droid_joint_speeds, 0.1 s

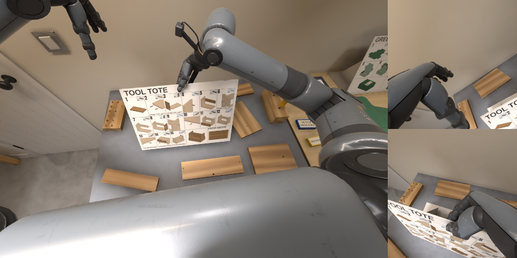R joints 42 48 -39 124 68 -84 88, 493 -20 301, -40 52 -75, 87 -5 -49, 0, tips 17 39 123, 24 52 125, 6 53 125, -13 55 120. L joints 56 72 -30 130 67 -94 62, 537 185 464, 0 0 -100, -100 0 0, 96, tips 17 13 122, 29 -106 123, 6 -107 125, -18 -107 121. Torso joints 842. Base. Head -9 62. Camera 114 -9 697, 46 -7 -89, -16 -99 0

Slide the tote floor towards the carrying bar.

[-0.22, 0.32, 0.32, -0.03, 0.27, 0.04, -0.38, 1.00, 0.000, 0.000, 0.000, 0.000, 0.000, 0.000, 0.000, 0.000, 0.000, 0.000, 0.000, 0.000, -0.03, 0.02, 0.02, 0.00, 0.01, 0.02, -0.01, 0.00, 0.000, 0.000, 0.000, 0.000, 0.000, 0.000, 0.000, 0.000, 0.000, 0.000, 0.000, 0.000, 0.000, 0.000, 0.000, 0.00, 0.00, 0.00]
